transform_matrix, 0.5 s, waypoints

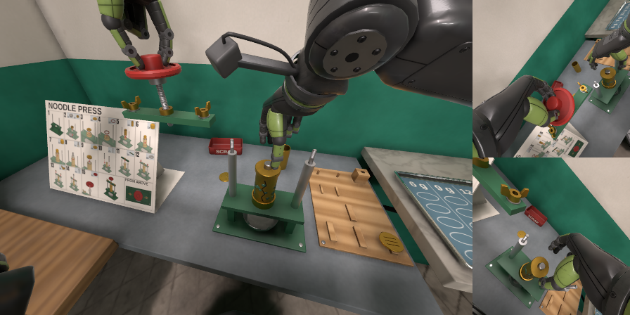R 384 -5 1017, 0 1 -100, 98 21 0, 66, tips 15 6 124, 23 87 125, 6 87 125, -10 40 66, -22 39 60. L 393 215 1167, 1 -3 -100, -88 47 -2, 22, tips 15 -30 124, 23 -69 124, 7 -66 125, -10 -43 56, -22 -42 51. Base. Head 10 38. Camera 107 16 1206, 78 14 -62, 17 -98 0
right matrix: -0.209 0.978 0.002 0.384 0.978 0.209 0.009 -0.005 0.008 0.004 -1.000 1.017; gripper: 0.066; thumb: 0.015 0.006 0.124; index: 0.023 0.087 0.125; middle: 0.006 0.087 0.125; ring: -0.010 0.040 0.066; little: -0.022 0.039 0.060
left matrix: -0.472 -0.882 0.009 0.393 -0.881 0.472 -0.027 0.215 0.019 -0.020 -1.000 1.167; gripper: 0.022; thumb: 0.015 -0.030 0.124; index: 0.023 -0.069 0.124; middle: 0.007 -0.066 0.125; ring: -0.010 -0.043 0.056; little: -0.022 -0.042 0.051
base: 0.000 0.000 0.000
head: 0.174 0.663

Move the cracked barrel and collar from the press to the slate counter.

right matrix: -0.209 0.978 0.003 0.387 0.978 0.209 0.010 -0.009 0.009 0.005 -1.000 0.943; ring: -0.011 0.040 0.066; little: -0.021 0.039 0.060
left matrix: -0.472 -0.881 0.010 0.393 -0.881 0.472 -0.025 0.214 0.018 -0.020 -1.000 1.168; gripper: 0.007; thumb: 0.018 -0.051 0.116; index: 0.022 -0.060 0.122; middle: 0.006 -0.052 0.119; ring: -0.011 -0.043 0.056
head: 0.172 0.663
